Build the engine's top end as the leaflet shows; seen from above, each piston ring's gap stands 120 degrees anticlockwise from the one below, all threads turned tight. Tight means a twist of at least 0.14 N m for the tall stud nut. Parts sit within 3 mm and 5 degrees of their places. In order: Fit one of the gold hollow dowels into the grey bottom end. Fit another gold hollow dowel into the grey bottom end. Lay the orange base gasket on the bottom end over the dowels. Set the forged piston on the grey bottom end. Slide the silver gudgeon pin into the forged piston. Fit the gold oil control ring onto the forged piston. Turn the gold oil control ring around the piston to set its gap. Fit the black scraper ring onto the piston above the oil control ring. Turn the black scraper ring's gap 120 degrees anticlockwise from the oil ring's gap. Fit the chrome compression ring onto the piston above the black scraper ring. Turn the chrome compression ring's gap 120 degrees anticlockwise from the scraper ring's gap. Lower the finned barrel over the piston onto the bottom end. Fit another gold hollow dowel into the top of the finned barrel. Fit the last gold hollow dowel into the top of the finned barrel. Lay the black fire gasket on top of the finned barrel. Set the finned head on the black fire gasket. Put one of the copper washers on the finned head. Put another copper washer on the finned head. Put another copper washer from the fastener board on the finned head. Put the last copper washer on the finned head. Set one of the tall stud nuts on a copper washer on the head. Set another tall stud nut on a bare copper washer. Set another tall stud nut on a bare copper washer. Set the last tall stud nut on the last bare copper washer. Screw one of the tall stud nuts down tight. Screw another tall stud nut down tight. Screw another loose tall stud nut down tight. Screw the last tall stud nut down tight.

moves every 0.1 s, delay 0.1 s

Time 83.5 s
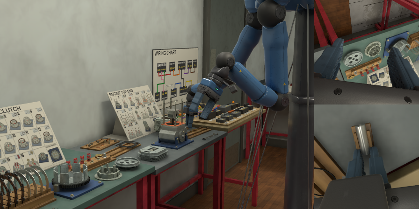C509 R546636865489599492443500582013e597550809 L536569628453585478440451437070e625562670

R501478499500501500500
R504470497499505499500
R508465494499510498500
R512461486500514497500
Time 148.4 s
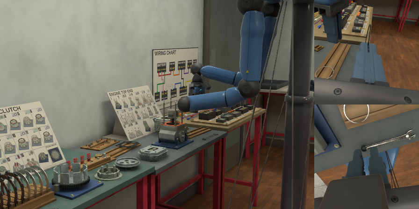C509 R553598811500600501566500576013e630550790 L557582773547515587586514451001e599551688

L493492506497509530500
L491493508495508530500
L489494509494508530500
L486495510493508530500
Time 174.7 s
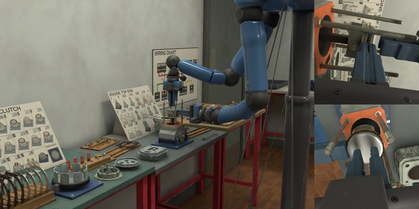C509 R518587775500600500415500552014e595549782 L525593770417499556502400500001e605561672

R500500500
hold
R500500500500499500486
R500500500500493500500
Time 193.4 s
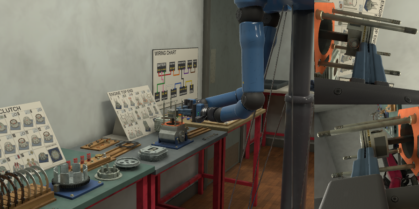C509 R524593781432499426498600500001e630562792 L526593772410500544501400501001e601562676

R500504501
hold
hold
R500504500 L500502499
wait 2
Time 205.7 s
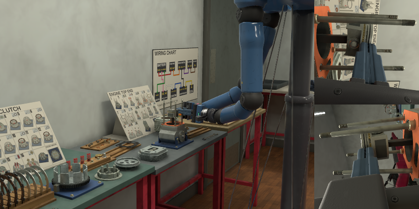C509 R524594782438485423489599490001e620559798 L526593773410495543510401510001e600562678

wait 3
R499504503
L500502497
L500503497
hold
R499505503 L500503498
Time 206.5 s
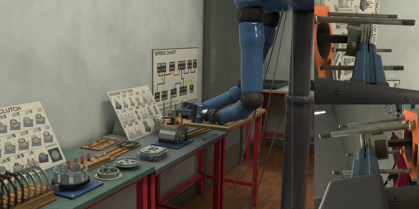C509 R524594782438485423489599490001e619559798 L526593773410495543511401510001e600562678

R499505502
L500503499
hold
R499504501 L499503500
hold
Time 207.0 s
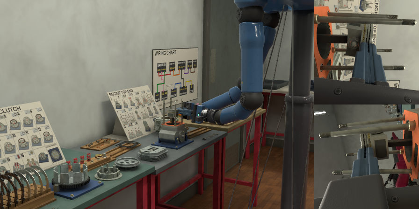C509 R524594782438485423488599490001e619559798 L526593773410494543511401510001e600562679

hold
R499501501500500500500 L499501501500500500500
hold
R499501501
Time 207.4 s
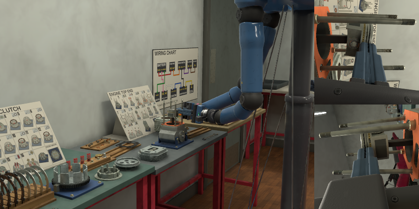C509 R524594782438484423488599489001e619559798 L526593773410494542512401510001e599562679

L499501500
R500500501500500500500 L500500500500500500500
hold
hold
hold
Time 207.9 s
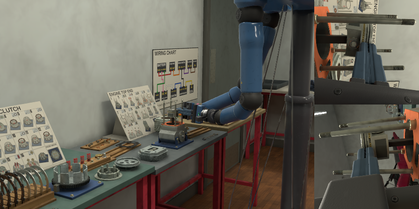C509 R524594782438484423489599489001e620559798 L526593773409493542512401510001e599562679

R499501501500500500510 L500500501500500500510
R499501501500500500506 L499500501500500500506
hold
R499502501501500500500 L500502500500501499500
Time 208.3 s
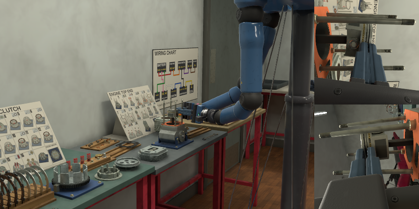C509 R524594782438484423489599488011e619559798 L526593773409493542512401510001e599562679

R499503501502501499500 L500504500499501499500
R499503501502501499500 L499503500499501499500
R499502500
L498502500
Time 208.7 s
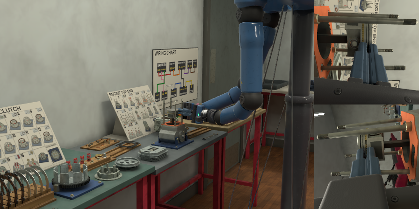C509 R523595783437486423490599491003e620559798 L526594773410494543511401510003e600562679

hold
hold
hold
R501500501 L501500499
R501500501500500500505 L502500499500499499505
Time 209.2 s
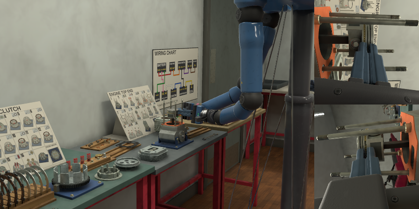C509 R523595782437486423490599491003e619559798 L526594773410495543511401510003e600562679

R501499500502502498500 L502499499502498498500
R502497499504505496500 L501498500504496497500
R503496499504506495500 L501497501505495496500
R502496499504506495500 L501497501504495496500
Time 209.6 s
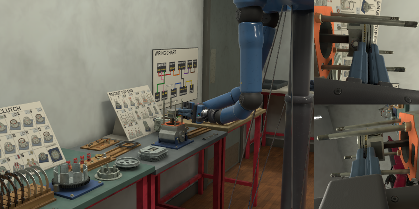C509 R523595783434491425492600494005e624560795 L526594773408496540507401507007e599562679

R501497499504506496500 L500498501504495496500
R501497499503505496500 L500498500504495496500
R501498499502503497500 L499499500503497497500
R500499499
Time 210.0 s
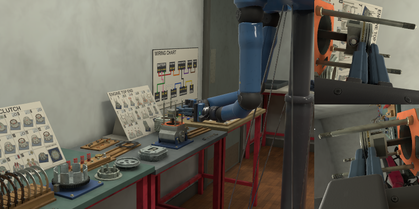C509 R524593782428500431499600500007e633562791 L526593773405500532501400501007e598563682

L499500500
hold
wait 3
L501499500
hold
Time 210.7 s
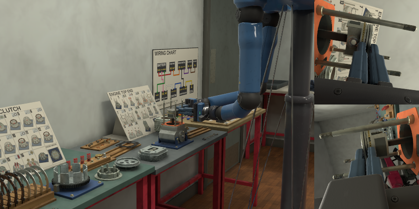C509 R524593782427501431500600501007e634562790 L526592773405500532500400500007e598563682

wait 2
R499500499
R498499498
R498499498
R499500498 L500501500
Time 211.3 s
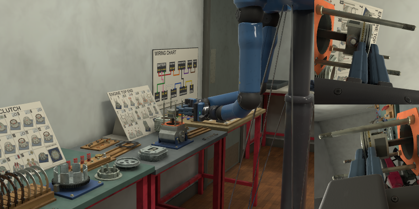C509 R524593782427501431500600501007e634562790 L526592773405500532500400500007e598563682

hold
hold
hold
hold
R499499499
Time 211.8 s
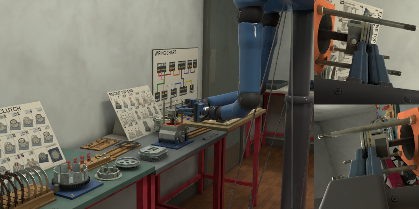C509 R523593781427501431500600501007e633562790 L526593773405500532500400500007e598563682

hold
hold
R500500500500500500493
hold
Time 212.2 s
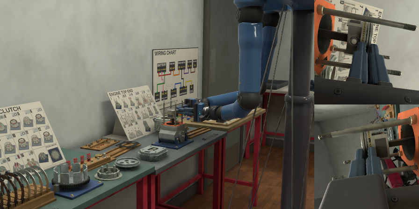C509 R523593781427501431500600501007e633562790 L526593773405500532500400500007e598563682

hold
hold
hold
hold
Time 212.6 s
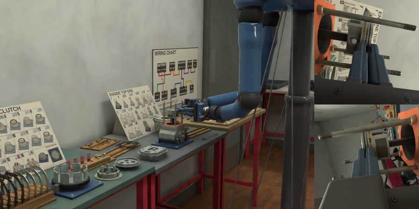C509 R523593781427501431500600501001e633562790 L526593773405500532500400500007e598563682

hold
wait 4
R501500499
hold
R501499499 L499499500
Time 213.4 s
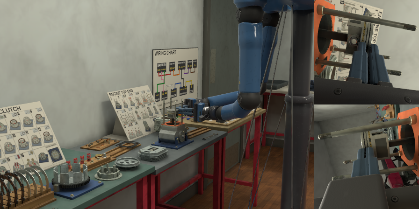C509 R523593781427501431500600501001e634562790 L526593773405500532500400500007e598563682

L498499500
hold
L499500501
hold
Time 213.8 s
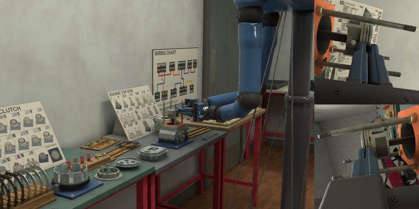C509 R524593781427501431500600501001e634562790 L525593773405500532500400500007e598563682

L500500500
hold
hold
hold
L499500500500500500493
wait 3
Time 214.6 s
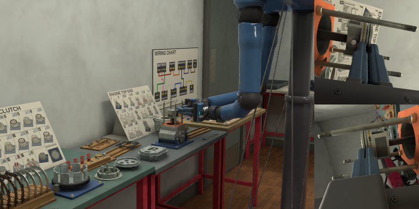C509 R524592781427501432500600501001e634562790 L525593773405500532500400500007e598563682

hold
hold
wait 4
L500500500500501500500
R500500501500499500500 L500500499500502500500
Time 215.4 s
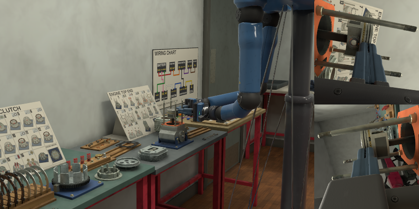C509 R524593781427501432500600501001e634562790 L525593773405500532500400500001e598563682

R500500502500498500500 L501500499500502500500
R500500503500498500500 L501499499500502500500
R500500503500498500500 L501499498500502500500
R499500503 L502500498500502500500
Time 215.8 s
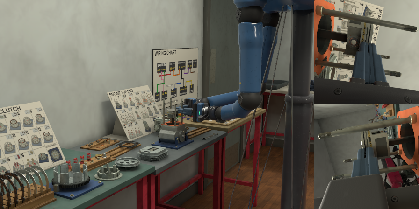C509 R524593781429501430500600501001e633562791 L526593773406500535500400500001e599563681

hold
R500500502500500500500 L501500498
hold
hold
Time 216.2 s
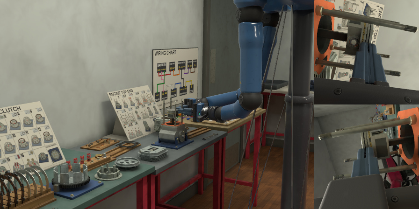C509 R524593782430501428500600501001e631562792 L526593773407500537500400500001e599562679

R499501502499501501500 L501500498498500501500
R500501502498501502500 L501500499497500502500
R500501502498501502500 L501500499497500502500
R500502502498500502500 L502500499497500502500
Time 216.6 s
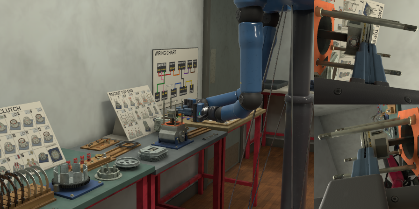C509 R524593782430498428499600499001e631562792 L526593773407500537501400502001e599562679

R500502502497500503500 L502501498498500503500
R500502503497500502500 L501501499498500503500
R499502502499501501500
R499501502
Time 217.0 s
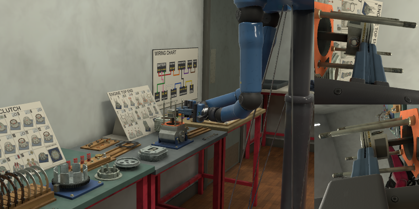C509 R524593782431493428495600494001e628561793 L526593773407498538505400506001e599562680

L501500498
hold
hold
hold
R500502502499501501500 L501501498499499501500
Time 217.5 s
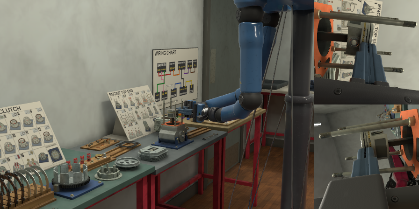C509 R524593782431492428495600494001e628561793 L526593773408498538505400506001e599562680

L501501498498499502500
R500503502499500502500 L501502498498500502500
R500503502499501502500 L501502498499500502500
R500503502499501502500 L501502498499499502500
